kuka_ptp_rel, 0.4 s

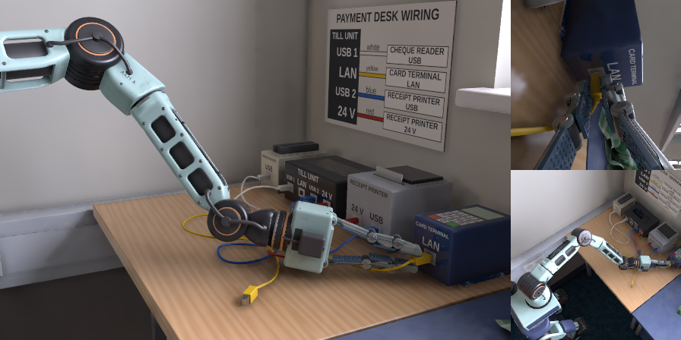R joints -14 80 -36 82 39 -43 -79, 784 -246 36, 82 -54 -16, 18 -3 98, 14. Torso joints 330. Camera 245 -866 372, 40 88 -24, 91 -42 0

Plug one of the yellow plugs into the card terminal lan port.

PTP_REL {A1 0.26, A2 0.22, A3 0.09, A4 -0.75, A5 0.00, A6 0.69, A7 -0.06}
GRIP(0.0)
